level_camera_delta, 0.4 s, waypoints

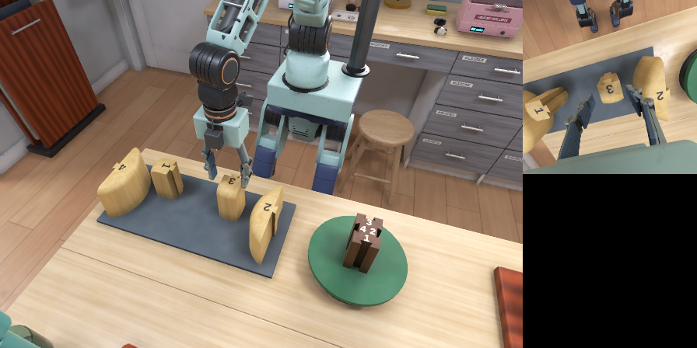R -80 570 516, 1 100 -1, 94 -1 -33, 70. Base. Camera 715, 0 74 67, 100 0 0

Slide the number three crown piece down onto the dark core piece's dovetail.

R502542496500500500500 B500500500
